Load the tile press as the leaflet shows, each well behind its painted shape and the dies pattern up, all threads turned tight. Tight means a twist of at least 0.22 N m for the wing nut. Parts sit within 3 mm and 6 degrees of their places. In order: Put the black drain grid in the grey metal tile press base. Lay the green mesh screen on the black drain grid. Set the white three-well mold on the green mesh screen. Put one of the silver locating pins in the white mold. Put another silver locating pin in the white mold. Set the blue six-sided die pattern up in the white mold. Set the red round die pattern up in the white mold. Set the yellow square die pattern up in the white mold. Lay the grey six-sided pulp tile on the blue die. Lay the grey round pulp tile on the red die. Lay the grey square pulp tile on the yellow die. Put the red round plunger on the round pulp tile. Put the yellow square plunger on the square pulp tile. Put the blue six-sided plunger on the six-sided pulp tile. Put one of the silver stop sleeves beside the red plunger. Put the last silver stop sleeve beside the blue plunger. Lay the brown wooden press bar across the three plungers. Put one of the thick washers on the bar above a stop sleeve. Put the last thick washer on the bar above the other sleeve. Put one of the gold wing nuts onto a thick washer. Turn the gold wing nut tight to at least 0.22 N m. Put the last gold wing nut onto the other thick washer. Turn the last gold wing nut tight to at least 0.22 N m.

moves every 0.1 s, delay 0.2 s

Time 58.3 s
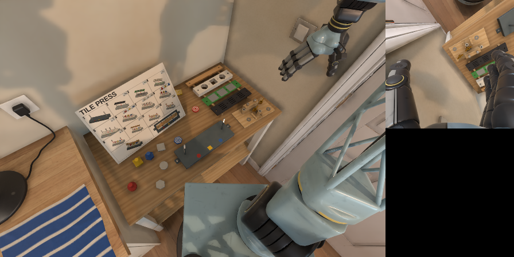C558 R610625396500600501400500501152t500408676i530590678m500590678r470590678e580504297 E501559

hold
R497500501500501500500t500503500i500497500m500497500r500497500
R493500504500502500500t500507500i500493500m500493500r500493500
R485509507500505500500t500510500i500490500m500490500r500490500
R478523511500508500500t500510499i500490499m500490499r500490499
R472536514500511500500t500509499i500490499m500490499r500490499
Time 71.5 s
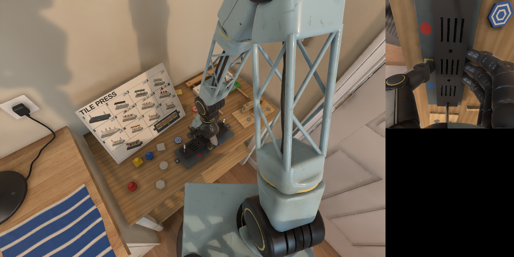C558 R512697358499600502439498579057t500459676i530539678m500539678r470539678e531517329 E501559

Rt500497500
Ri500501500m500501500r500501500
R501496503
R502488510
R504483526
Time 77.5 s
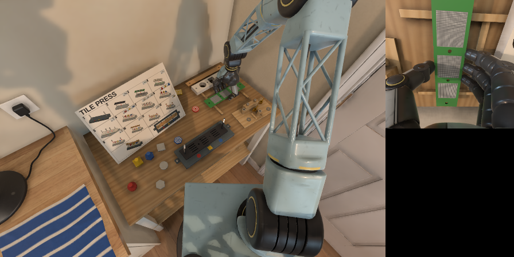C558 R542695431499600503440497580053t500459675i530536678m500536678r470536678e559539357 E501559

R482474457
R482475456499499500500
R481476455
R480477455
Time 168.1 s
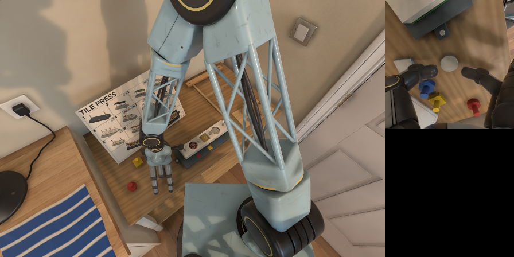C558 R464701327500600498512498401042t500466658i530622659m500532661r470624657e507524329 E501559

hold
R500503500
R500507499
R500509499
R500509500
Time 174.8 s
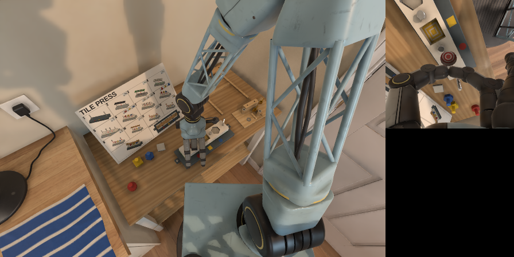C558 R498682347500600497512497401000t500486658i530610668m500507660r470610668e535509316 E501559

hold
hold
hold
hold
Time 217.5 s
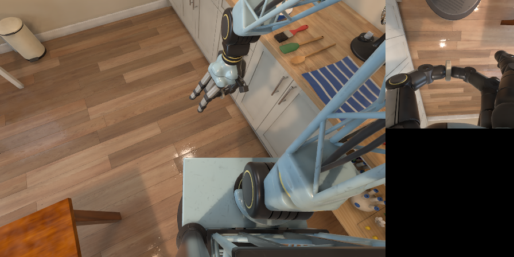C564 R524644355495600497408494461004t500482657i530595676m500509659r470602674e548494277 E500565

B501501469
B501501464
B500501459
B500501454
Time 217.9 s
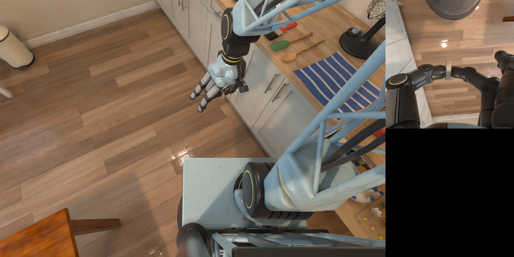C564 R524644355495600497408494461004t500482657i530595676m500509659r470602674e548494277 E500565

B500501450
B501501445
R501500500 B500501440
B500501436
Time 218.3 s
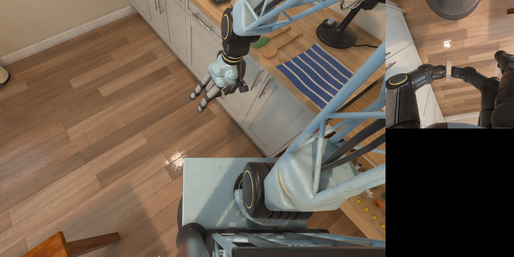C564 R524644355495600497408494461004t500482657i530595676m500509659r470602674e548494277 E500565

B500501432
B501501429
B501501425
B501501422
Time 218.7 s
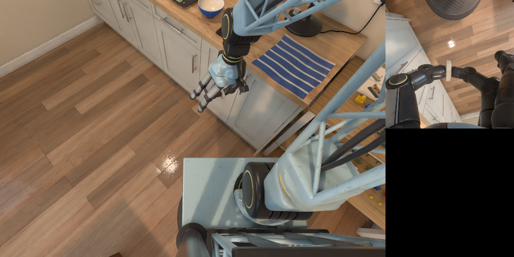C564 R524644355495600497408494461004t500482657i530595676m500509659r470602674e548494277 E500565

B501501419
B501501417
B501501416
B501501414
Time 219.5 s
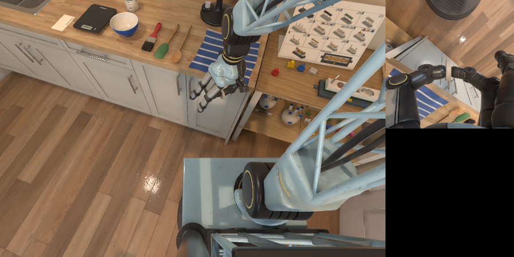C564 R524644355495600497408494461004t500482657i530595676m500509659r470602674e548494277 E500565

B501501413
B501501414
B501501416
B501501418
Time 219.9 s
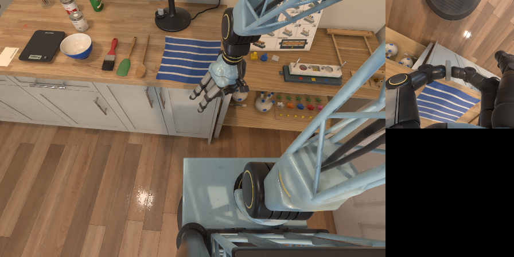C564 R524644355495600497408494461004t500482657i530595676m500509659r470602674e548494277 E500565

B502502420
B502502422
B501502424
B501502427
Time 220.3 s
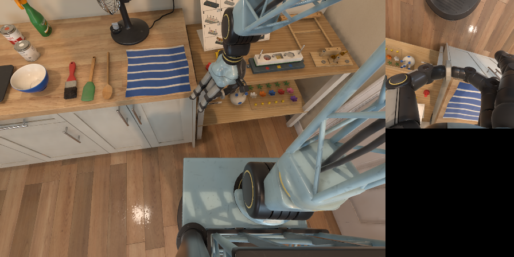C564 R524644355495600497408494461004t500482657i530595676m500509659r470602674e548494277 E500565

B501502432
B501502436
B500502440
B500502445
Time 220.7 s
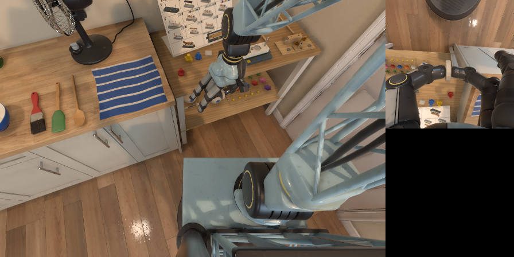C564 R524644355495600497408494461004t500482657i530595676m500509659r470602674e548494277 E500565

B501502450
B501502455
B501502459
B500502465
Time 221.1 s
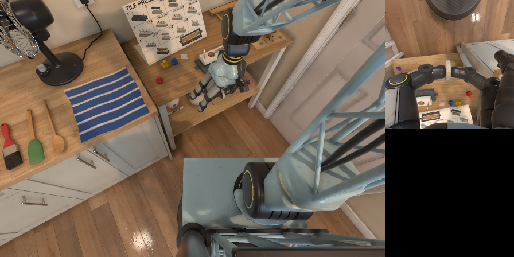C564 R524644355495600497408494461004t500482657i530595676m500509659r470602674e548494277 E500565

B500502471
R499500500 B500502477
B500502482
R499500500 B500502488
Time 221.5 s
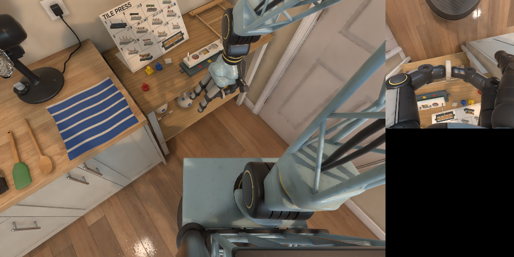C564 R524644355495600497408494461004t500482657i530595676m500509659r470602674e548494277 E500565

B500502494
hold
hold
hold
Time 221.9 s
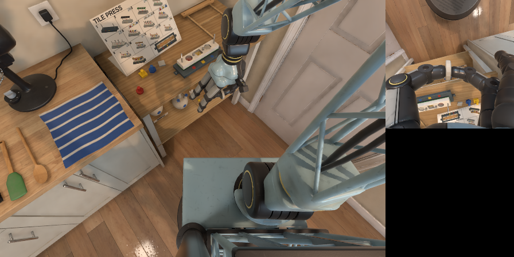C564 R524644355495600497408494461004t500482657i530595676m500509659r470602674e548494277 E500565

B500500500 E501497
E503486
E506474
E506471
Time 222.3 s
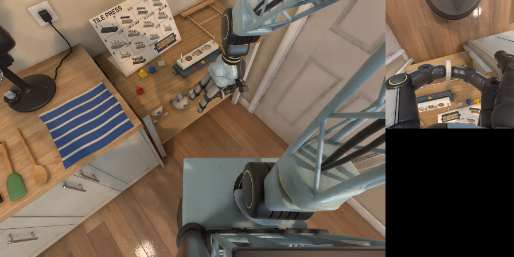C564 R524644355495600497408494461004t500482657i530595676m500509659r470602674e548494277 E500565

hold
hold
hold
hold
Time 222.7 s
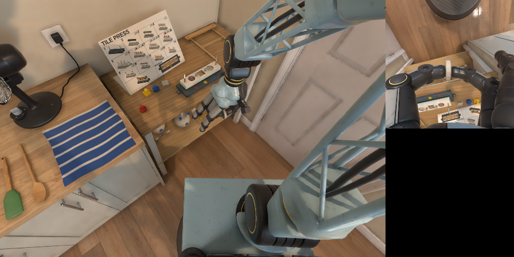C559 R527646353495600497407494463004t500482657i530595676m500509659r470602674e549496274 E501559

hold
hold
hold
B502500500
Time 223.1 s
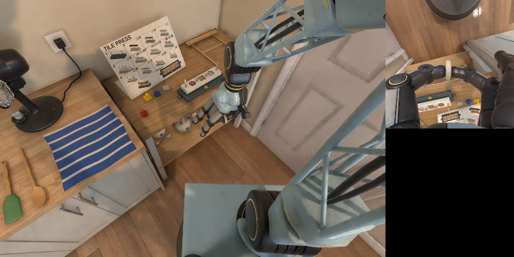C558 R527646352495600497407494463004t500482657i530595676m500509659r470602674e549496274 E501559

B510500500
B521500499
B533500495
B543499491
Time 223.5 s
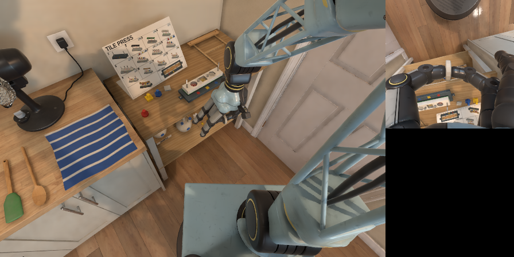C558 R527646353495600498407494463004t500482657i530595676m500509659r470602674e549496273 E501559

B552499490
B559498491
B566498493
B570498495
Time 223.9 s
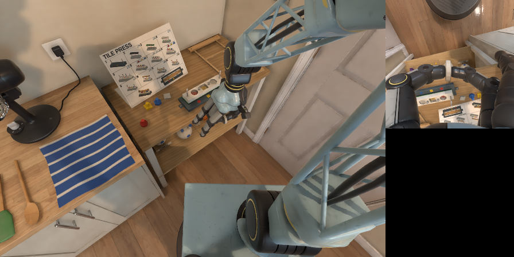C558 R527646352495600498407494463004t500482657i530595676m500509659r470602674e549496271 E501559

B573498498
B572498498
B571498500
B567498501
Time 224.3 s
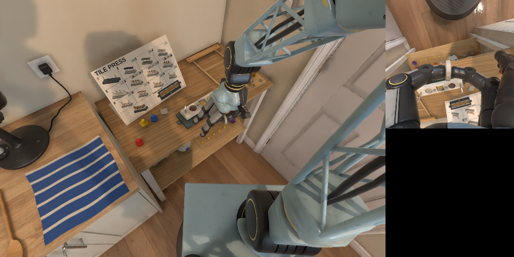C558 R527646352495600497407494463004t500482657i530595676m500509659r470602674e549496270 E501559

B561498502
B553498503
B544499504
B534499505
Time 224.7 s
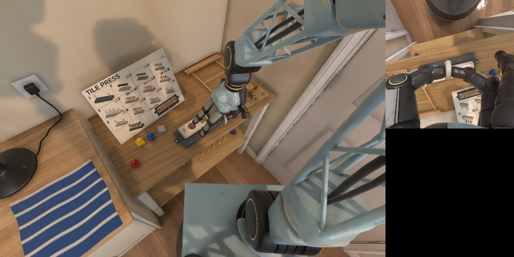C558 R527646352495600497407494463004t500482657i530595676m500509659r470602674e549496273 E501559

B523499503
B512499502
hold
Rt500504499m500490494
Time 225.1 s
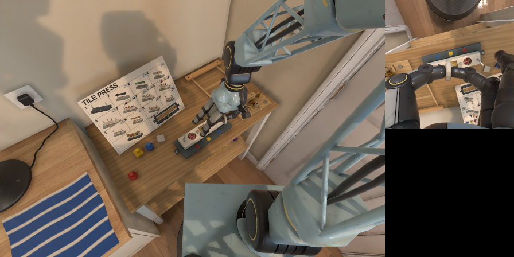C558 R527646352495600497407494463004t500482657i530595676m500509659r470602674e549496273 E501559

hold
hold
R496502506 B500500500
R492506512500499501500
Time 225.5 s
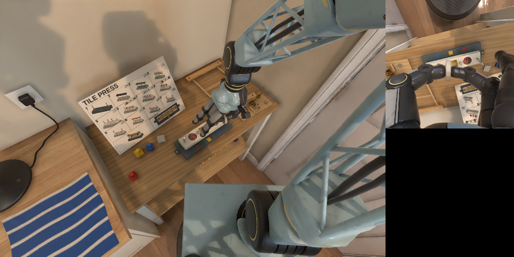C558 R527646352495600497407494463004t500482658i530595676m500509659r470602674e549496273 E501559

R487520520499497502500
R484534525499495504500
R481542530499494505500e497515568
R480543532499494505500e491520568
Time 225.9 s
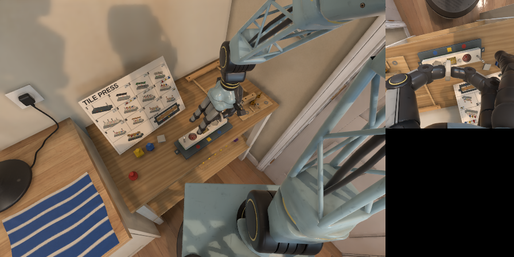C558 R523651358493600496408492461004t500482658i530595676m500509659r470602674e549497282 E501559

R479542532499494505500
R479541533499494505500
R479540534498493505500
R478540534498493505500
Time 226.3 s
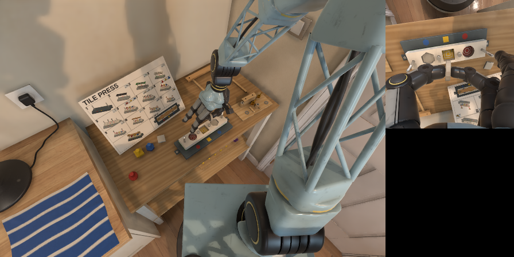C558 R513670372487599492413484452004t500482658i530595676m500509659r470602674e546507315 E501559

R477540535499493505500
R477540536499494505500
R478539535499495505500
R480538532499496504500e497539544
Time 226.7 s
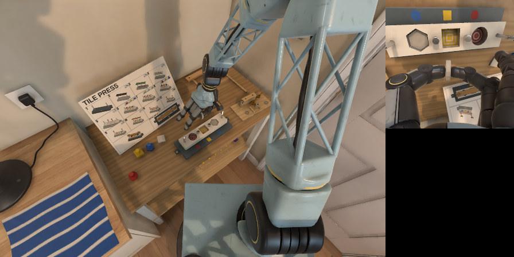C558 R505684384482598487419478446004t500482658i530595676m500509659r470602674e546518334 E501559

R485532523499497503500e496532533
R491525513500498502500e497523522
R496515506
R499506502
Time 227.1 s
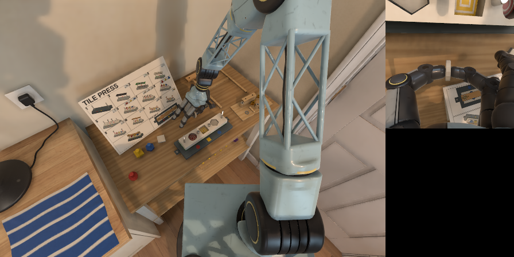C558 R497699395479596483423473442004t500482658i530595676m500509659r470602674e544533352 E501559

Rt500506497m500491495
hold
hold
R500500500
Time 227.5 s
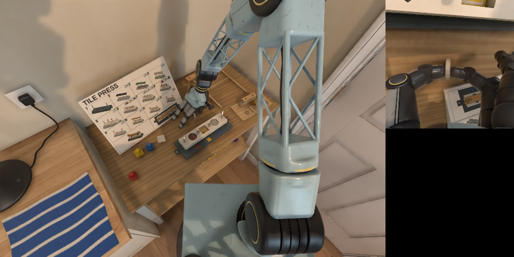C558 R497701396478596484424473442004t500481659i530595676m500509659r470602674e544537355 E501559

R500502500
R500505499
R500506499500499500500
R499506499
R500506500
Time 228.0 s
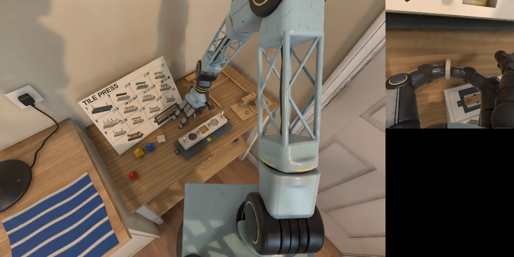C558 R497702396478596484423473442004t500481659i530595676m500509659r470602674e544537355 E501559

hold
R500502500
R500500500m500492496
hold
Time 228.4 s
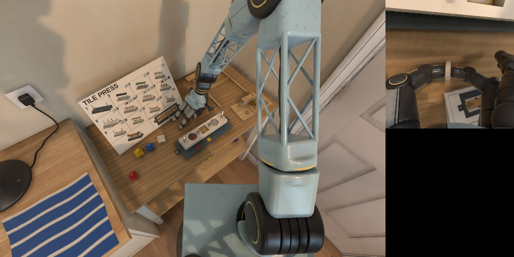C558 R497704396478596484424473441004t500482658i530595676m500509658r470602674e544538357 E501559

hold
hold
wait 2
R500499500t500504498m500495498r500504498
Rt500501500m500499500r500501500
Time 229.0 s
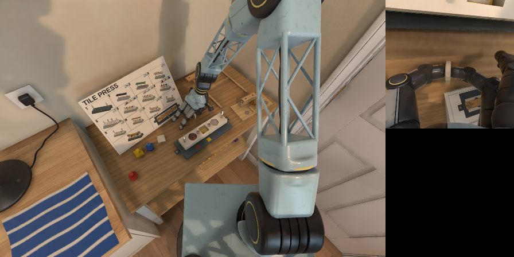C558 R497704396478596484424473441004t500482658i530595676m500509658r470602674e544538357 E501559

R501498500t500499500m500501500
R502498501
R503497502t500499499m500500499
R503496503t500499499m500501499
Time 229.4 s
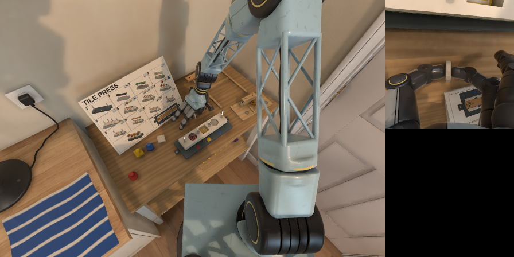C558 R497704396478596484424473441006t500481659i530595676m500510659r470601674e544538356 E501559

R504495503t500496500i500505498m500505500r500506497
R505495504t500492500i500517491m500512501r500513491
R505495504501500498500t500490500i500520489m500514501r500517488
R505494504502500496500t500489501i500519488m500514501r500512492
